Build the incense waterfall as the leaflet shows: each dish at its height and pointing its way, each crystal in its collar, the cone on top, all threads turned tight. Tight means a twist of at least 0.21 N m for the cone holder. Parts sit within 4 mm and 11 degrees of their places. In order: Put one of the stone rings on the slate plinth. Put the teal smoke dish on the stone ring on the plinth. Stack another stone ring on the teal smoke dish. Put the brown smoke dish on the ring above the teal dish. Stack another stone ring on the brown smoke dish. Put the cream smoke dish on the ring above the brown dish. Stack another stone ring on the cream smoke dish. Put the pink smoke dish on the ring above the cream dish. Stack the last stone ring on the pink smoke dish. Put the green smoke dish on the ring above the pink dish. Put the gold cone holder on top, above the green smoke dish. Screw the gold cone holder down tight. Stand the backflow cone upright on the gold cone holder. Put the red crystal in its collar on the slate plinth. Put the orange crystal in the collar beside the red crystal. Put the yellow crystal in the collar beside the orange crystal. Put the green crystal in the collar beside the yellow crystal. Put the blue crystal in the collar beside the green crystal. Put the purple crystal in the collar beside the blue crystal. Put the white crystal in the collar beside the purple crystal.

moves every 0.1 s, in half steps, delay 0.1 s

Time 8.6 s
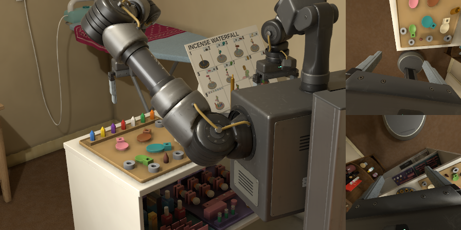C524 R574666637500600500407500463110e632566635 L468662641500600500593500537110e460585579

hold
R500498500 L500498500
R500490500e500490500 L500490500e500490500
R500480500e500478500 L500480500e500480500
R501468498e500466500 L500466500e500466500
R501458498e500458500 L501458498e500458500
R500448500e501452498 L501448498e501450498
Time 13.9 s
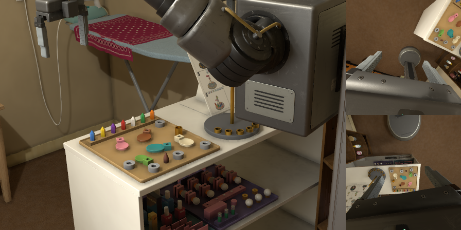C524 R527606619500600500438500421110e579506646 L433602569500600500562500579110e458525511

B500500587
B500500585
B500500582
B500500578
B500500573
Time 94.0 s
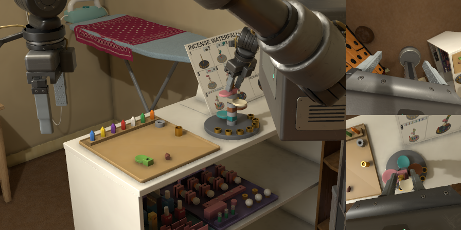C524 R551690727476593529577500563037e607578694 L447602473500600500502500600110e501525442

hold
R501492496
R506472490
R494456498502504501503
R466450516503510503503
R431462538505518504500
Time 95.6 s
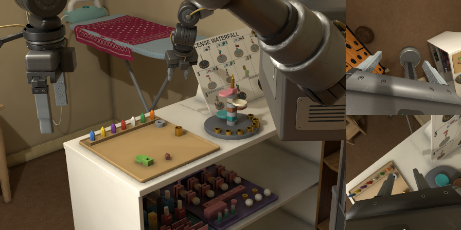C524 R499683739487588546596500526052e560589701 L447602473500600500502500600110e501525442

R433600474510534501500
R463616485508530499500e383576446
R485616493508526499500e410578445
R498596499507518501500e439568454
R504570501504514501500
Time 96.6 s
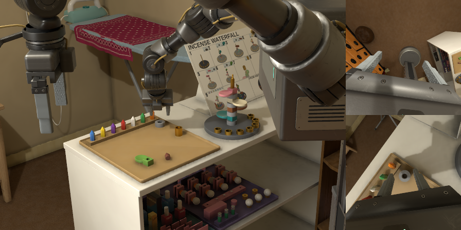C524 R484715733503583555600500495052e524613686 L447602473500600500502500600110e501525442

hold
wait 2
R500514500
R499530502
R497544500
R499546502
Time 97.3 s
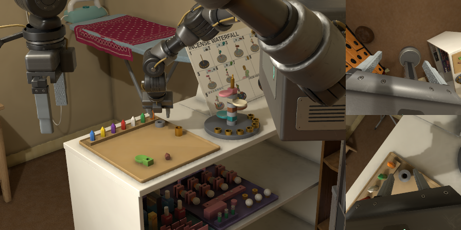C524 R484719734503583555600500495052e524615684 L447602473500600500502500600110e501525442

R498538499
R501528498502502501460
R500512500502502501460
R501504498500500500460
R500500500500500500460
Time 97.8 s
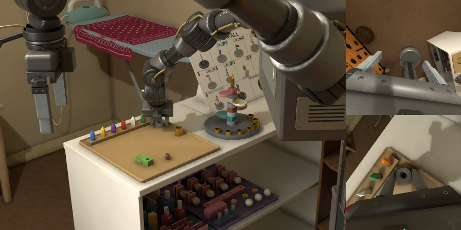C524 R483726734503583556600500495038e521622679 L447602473500600500502500600110e501525442

R500500500500500500490
R500500500500500500490
R500496500500500500490
R502480501
R507458501
R534432497500508500500
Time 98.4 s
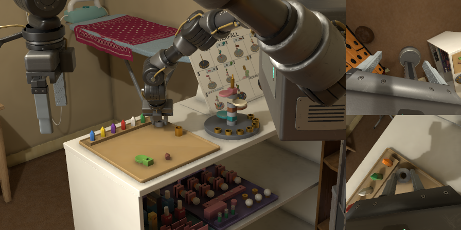C524 R484724734503583556600500495036e521621680 L447602473500600500502500600110e501525442

R567418492500514500500
R594410491500520500500
R607410491500522500500
R610414491498524499500
R611414489498524499500
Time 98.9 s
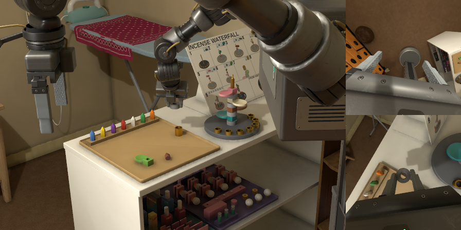C524 R501704732509583555598501482036e537605693 L447602473500600500502500600110e501525442

R610416488500524497500
R611414489500524497500
R611414489500526497500
R607418491498524499500
R579440491500518500500
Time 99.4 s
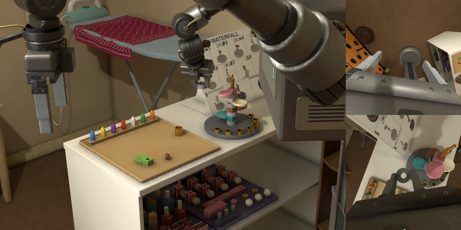C524 R526684729520583552593500464036e558591701 L447602473500600500502500600110e501525442

R549464495500512500500
R529482496500508497500
R523486498500506497500
R521484497e513482500 Le501500498
R523480498500504500500e514478499
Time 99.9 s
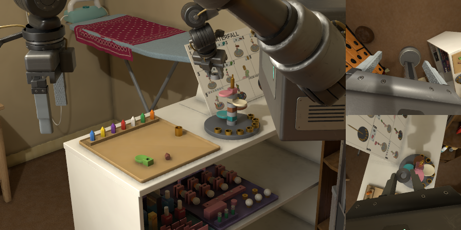C524 R537677728525583550590500456036e568586702 L447602473500600500502500600110e501525442

R527478499500506500500e513474498
R525476498500506500500e514472499 Le500498500
R525480495500506500500
R518486497
R508492499
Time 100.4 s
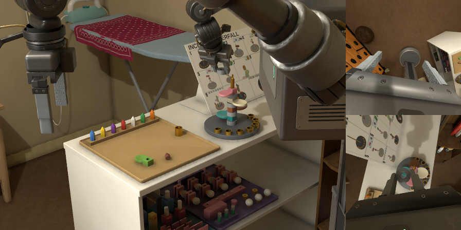C524 R543672727527583549588500452036e572580702 L447602473500600500502500600110e501525442

hold
Re497490497
R501500498
hold
hold
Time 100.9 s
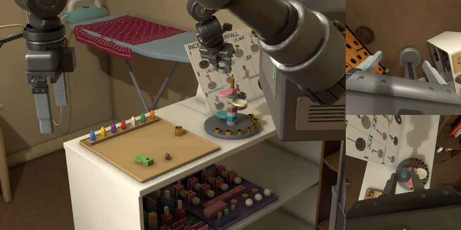C524 R543672727527583549588500452036e571579702 L447602473500600500502500600110e501525442

hold
hold
R517500501
R533502502e513470498
R546508502e514462496
R543516502
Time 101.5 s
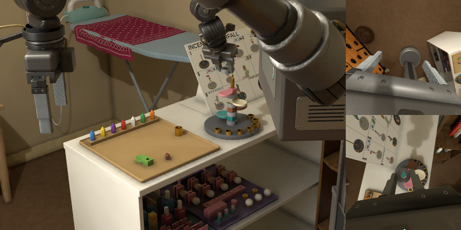C524 R547672728527583549588500452036e573576701 L447602473500600500502500600110e501525442

R527526499
R510530501
R501534498
R500536500
R500540500
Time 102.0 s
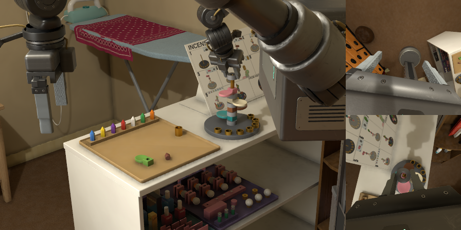C524 R551679728527583549588500452036e573575701 L447602473500600500502500600110e501525442

R500544500
R501540498
R501528498
R500516500
hold
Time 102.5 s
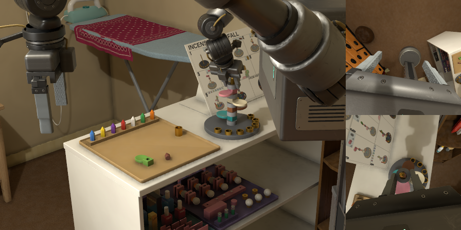C524 R552687728527583549588500452036e570581702 L447602473500600500502500600110e501525442

hold
hold
hold
R500504500499500502517
hold
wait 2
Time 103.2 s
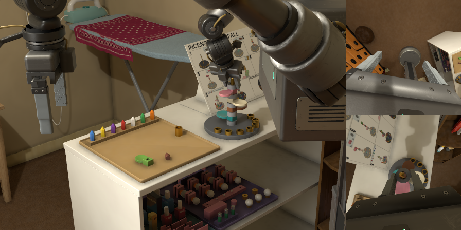C524 R552687728527583549588500452044e570581702 L447602473500600500502500600110e501525442

hold
hold
R495488493
R490472484
R473466464497494500500
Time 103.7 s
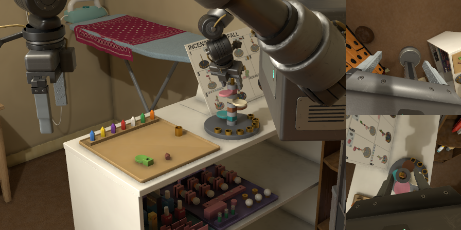C524 R552687728526583549588500452053e570581702 L447602473500600500502500600110e501525442

R447474442493484502500
R421498423488470505497
R403524413481458507500
R398544411478452507500
R395552411476450506500
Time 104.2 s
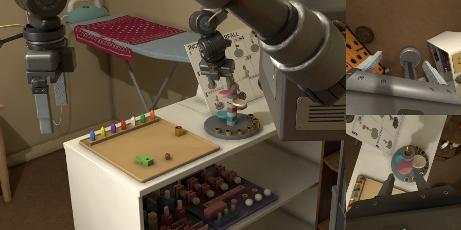C524 R538684714516587547595500468050e568584702 L447602473500600500502500600110e501525442

R395554411476450503497
R396554409477450502500
R397552408476450501500
R399550406477450499500
R400550407477450496497
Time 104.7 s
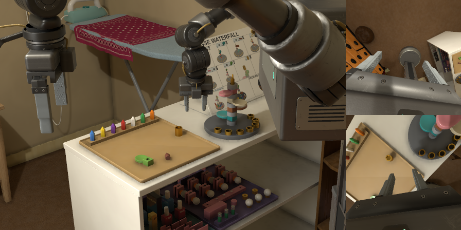C524 R514697693498595532600499508047e558599700 L447602473500600500502500600110e501525442

R400552405477450493500
R400552407477450493500e423568461
R403550407478450492500
R409546412481454492497
R417542419483458489500
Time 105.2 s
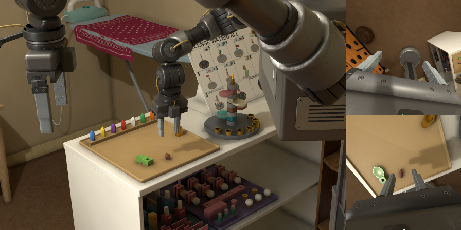C524 R491709671494599511588500547044e542616692 L447602473500600500502500600110e501525442

R435534437488466490500
R454524456491476492500
R475514474495484496500
R489506488
hold
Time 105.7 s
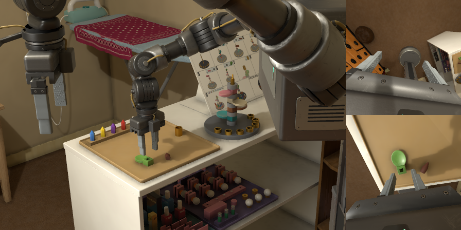C524 R476716657501600500573499568041e526625681 L447602473500600500502500600110e501525442

hold
hold
hold
hold
hold
R500514500
